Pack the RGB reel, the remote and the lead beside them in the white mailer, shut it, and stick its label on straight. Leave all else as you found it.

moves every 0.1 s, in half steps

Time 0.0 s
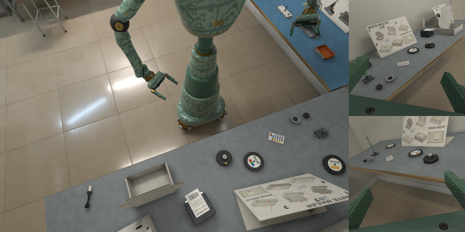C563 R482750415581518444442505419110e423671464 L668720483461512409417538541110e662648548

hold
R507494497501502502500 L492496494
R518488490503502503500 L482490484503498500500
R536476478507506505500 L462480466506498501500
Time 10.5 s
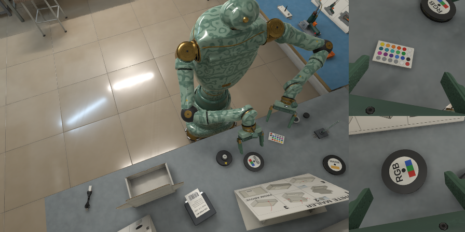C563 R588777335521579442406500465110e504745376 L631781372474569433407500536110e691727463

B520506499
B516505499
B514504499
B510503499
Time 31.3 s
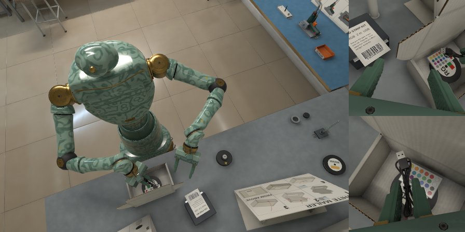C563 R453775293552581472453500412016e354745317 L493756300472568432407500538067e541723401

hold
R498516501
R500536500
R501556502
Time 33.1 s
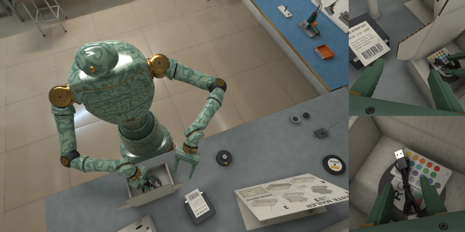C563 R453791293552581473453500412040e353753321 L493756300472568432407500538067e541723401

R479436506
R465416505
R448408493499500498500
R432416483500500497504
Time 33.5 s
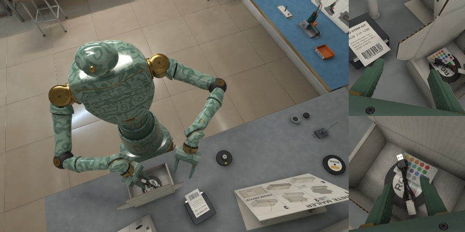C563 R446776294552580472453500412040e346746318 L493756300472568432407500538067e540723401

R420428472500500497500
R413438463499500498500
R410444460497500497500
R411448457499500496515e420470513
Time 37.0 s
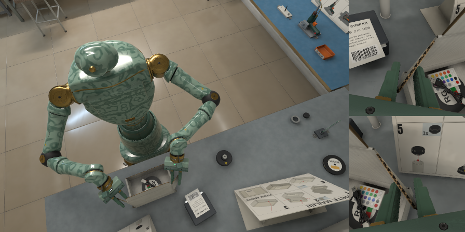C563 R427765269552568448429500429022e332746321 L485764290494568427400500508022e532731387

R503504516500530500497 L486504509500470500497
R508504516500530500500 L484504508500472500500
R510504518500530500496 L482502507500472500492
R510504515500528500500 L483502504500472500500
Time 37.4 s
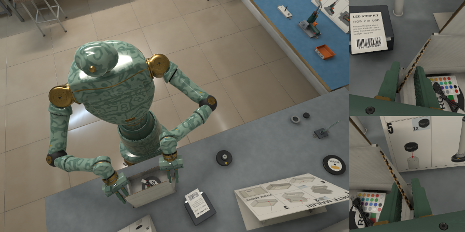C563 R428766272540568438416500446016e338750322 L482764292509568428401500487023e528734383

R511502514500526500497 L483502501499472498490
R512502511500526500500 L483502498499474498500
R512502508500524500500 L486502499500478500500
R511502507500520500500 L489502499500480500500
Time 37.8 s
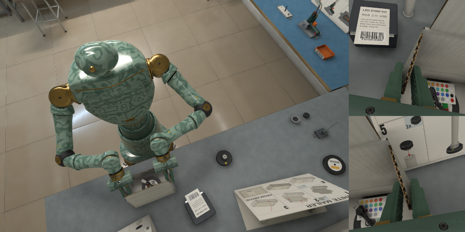C563 R430767274528568432407500462014e347754323 L479765292522568430405500470014e521737377

R508500504500516500500 L492502499500482500500
R504500502500510500500 L494500499
hold
hold
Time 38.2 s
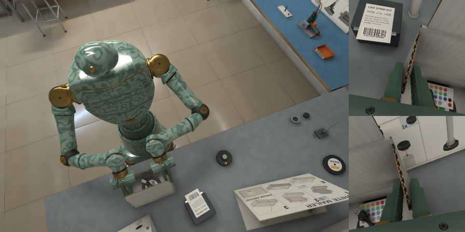C563 R431767275523568430405501469014e351755323 L478765292528568432407500462013e518738374

R501500502500500500487 L497498500500500500486
hold
hold
hold
hold
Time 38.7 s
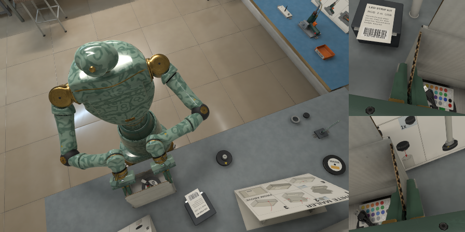C563 R431767274522568430405501470003e351755323 L478765292528568432408499461002e518738374

hold
R502502509493498498500 L495502507493502495500
R499506514483498495500 L493506511484502493500
R497510518475498492500 L491510515476502489500
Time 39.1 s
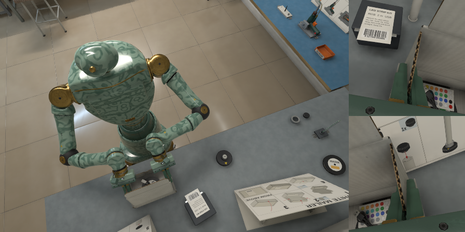C563 R430768276524561425405501470003e349756325 L478766293529561427408499462002e519740376

R497512518471498490500 L491512518471500487500
R495514519468498490500 L491514518470500486500
R495516519468498490500 L491516518469502487500
R495518522466498489500 L491518518467502485500
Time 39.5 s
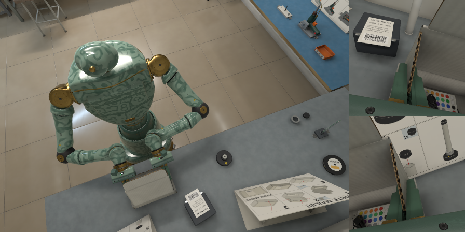C563 R429770279529540413405502470003e342759328 L477769296534540415407497462002e519746381

R495520522466498489500 L491520518467500485500
R496520521468500490500 L493520516469500487500
R498520517471498490500 L493520513471500487500
R500518516475498492500 L493516511476500489500
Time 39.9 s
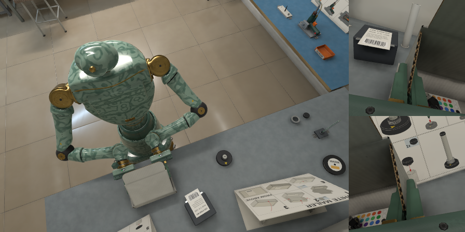C563 R428774281531516406405503469003e339763333 L476772299536516408407495463002e518752385

R499514514482498494500 L492514509481500490500
R500510513489498496500
R502506509
L496502501502500499500
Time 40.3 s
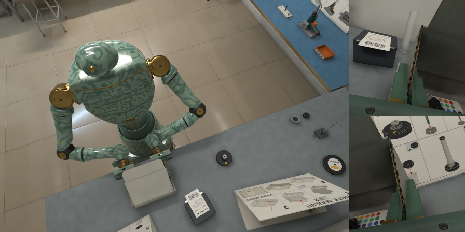C563 R428775282531508405405503469003e338764334 L475774300537508407407495463002e516754386

R503504507501498502500
hold
R503504507501498502524
hold
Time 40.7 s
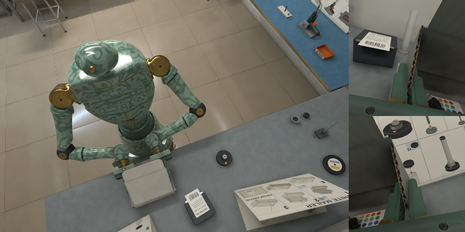C563 R428776283532508405405503469023e338764334 L475774300537508407407495463002e516754386

R502502506
hold
hold
Re504480476
Re509458454
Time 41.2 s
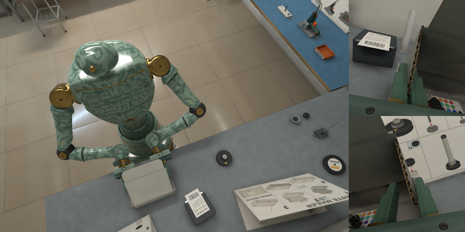C563 R428776283532508406405502468027e339763333 L475774300536508407407496463002e516754386

Re514446445
R500498497e520444445
Re524444450
Re527444454
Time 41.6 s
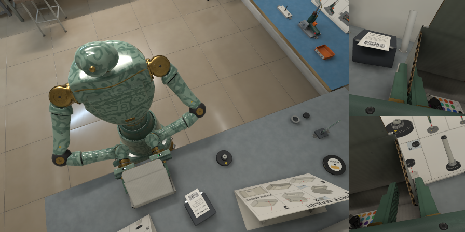C563 R428776283532508406405502468027e342751322 L475774300536508407407496463002e516754386

R500498500e531442459 L500502500502500499500
R496498511e523460474
R490496526e505490493
R482496551e489518512
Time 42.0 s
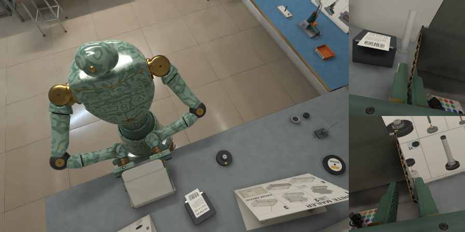C563 R427775286532508406405502468027e346744316 L475774300536508407407496463002e516754386

R472492577e479536525
R462486580509504495500e470540530
R454482561521510488500e463536530
R452478524535518482500e458522524
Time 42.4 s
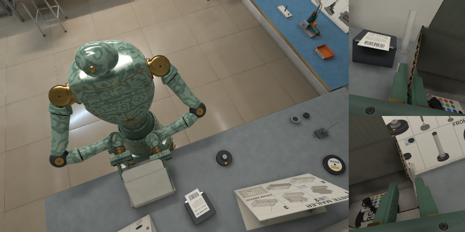C563 R420773300530515406405508471027e340751321 L475774300536508407407496463002e516754386

R454476491542520479500
R459474472546522478500
R465472467548522476500
R477466465548522476500
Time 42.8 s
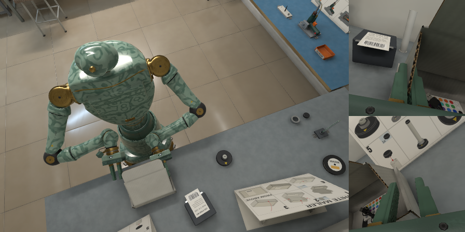C563 R412768296520541411405530492027e331750324 L475774300536508407407496463002e516754386

R488460463548522476500e501486489
R500454462548522476500e515470475
R508450460548522476500e525460467
R513446459549522478500e529456466
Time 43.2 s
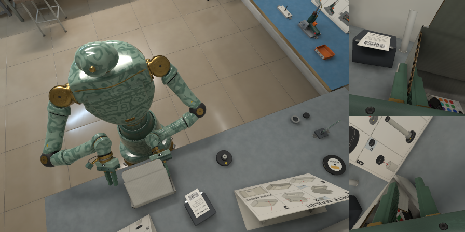C563 R411758288517566427412544519027e333745319 L475774300536508407407496463002e516754386

R515446462551522477500e528452467
R517446470548520476500
R518448478548520476500
R521454491548520476500
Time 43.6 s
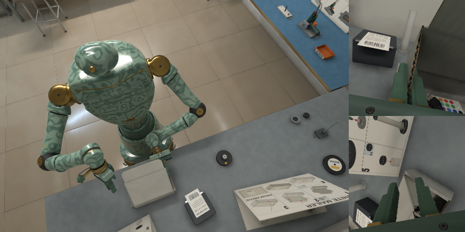C563 R414747282520585451426546548027e339734313 L475774300536508407407496463002e516754386

R523458502548522476500
R524462511548522476500
R525462515549520475506
R535466518549520475500
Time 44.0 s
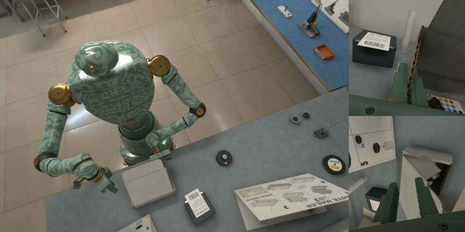C563 R419739283531593479443536574033e342725309 L475774300536508407407496463002e516754386

R546470519548522476514
R565480522546522478500
R580488522545520476506e556512499
R578496519538516480500e557518503
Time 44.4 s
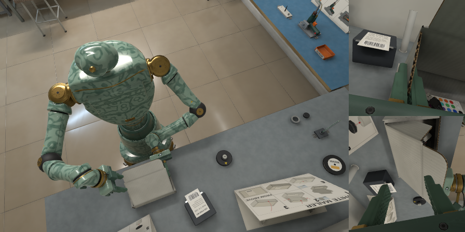C563 R433734287545589505460515590053e350723308 L475774300536508407407496463002e516754386

R557500513526512487500e542516504
R533500509514508491500e524510504
R514502504e508506501
hold
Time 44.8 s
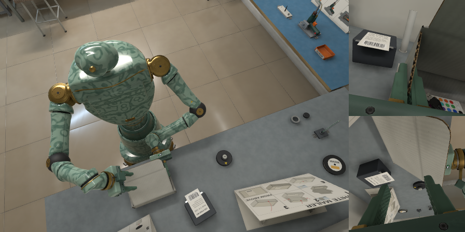C563 R441734289552585513466506594053e356725308 L475774300536508407407496463002e516754386

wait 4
R499500498
hold
hold
R498502501500500500495
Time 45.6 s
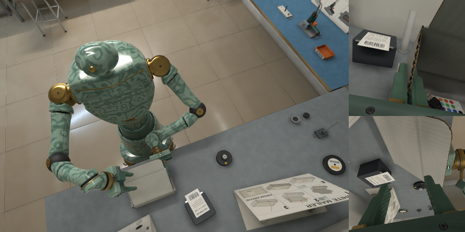C563 R441734289552585513466506594053e356725308 L475774300536508407407496463002e516754386

R495514507496500498500
R490530513489500496497
R484548521485498494500
R482560525484498493510
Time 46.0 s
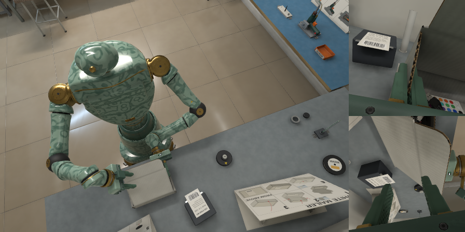C563 R439740291554584507466513593045e352732310 L475774300536508407407496463002e516754386

R486560524489500496500
R490554519494500499510
R494552515e491540520
R496558508501500502492e495542522
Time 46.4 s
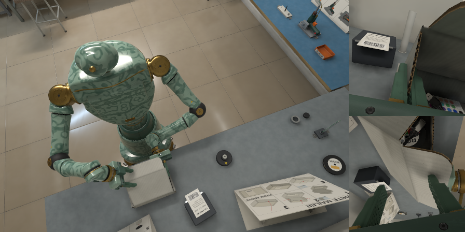C563 R437751296556583503466519592063e347742315 L475774300536507407407496464002e516754386

R501560494e499538521
R504556486498500501484e505532519
R508546481
R509538480
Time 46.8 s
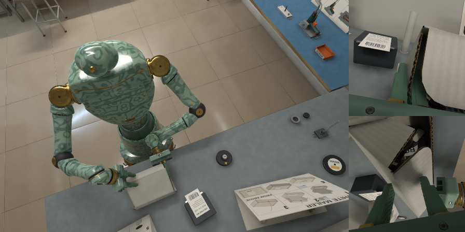C563 R437761294556583504466519592041e347748318 L475774300537507408407497462002e516754386

R506526485
hold
hold
hold
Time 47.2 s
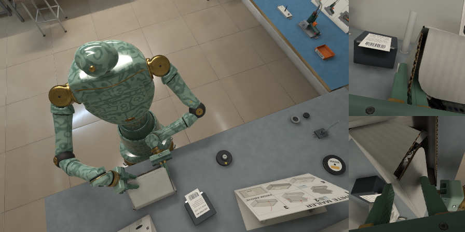C563 R438762293556583504466519592041e348748319 L475774300537507407407498463002e516754386

R501512494
hold
L497498500503502503524
hold
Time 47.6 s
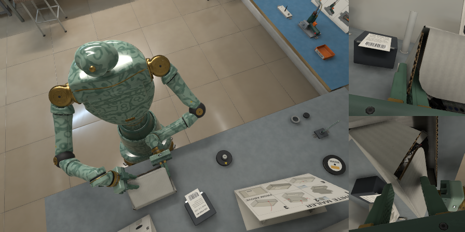C563 R437763292555583503466519592042e348748319 L475774300537507407407498463019e516754386

hold
hold
R503510500500500500494 L498496501
L494494512
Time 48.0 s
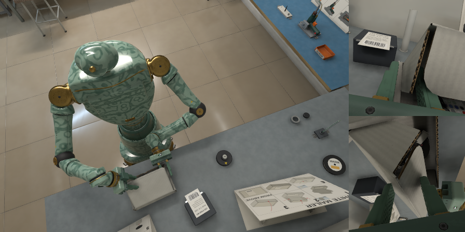C563 R437763292556583503466519592039e348749319 L475774300536508407407497463026e516754386

L487492529
L476490556
L465488577
R503516503494500499500 L461486591e490532539
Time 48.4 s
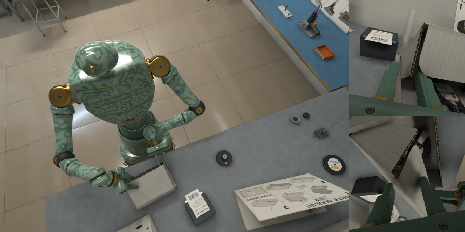C563 R437763293556583503466520592038e348749319 L470773313536509407407497463026e516758391

R499520506489502499500 L461486588e489530537
R501526507485504494500 L470488571e488524530
R499526508481502492500 L481492546
R495526507479502494500 L491498520
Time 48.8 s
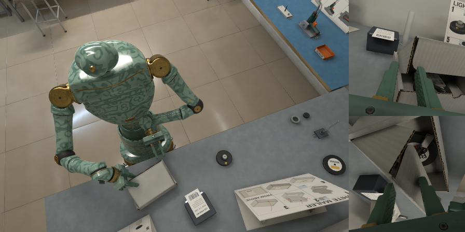C563 R437767295559580493467532589037e345754323 L465771326536509407407497463026e514763398

R495526507479502494500
R496528508478500492500
R496528508478500492500
R496526508479500494500
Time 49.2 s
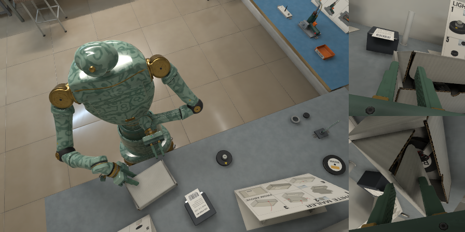C563 R436771297564574480470548582037e340761330 L465772326536508407407497463026e514763398

R498524507481500492500
R499522506482500494500
R501520504486500496500e492524532
R501512502493500498500
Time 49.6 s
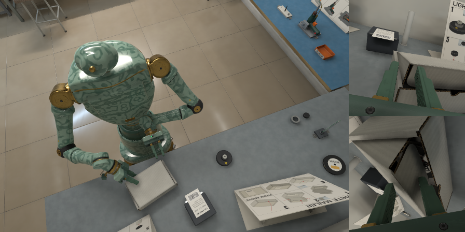C563 R436775298567569471472559576037e337766337 L465771326536508407407497463026e514763398

hold
hold
R501502502507500502500
R501502502511500504504
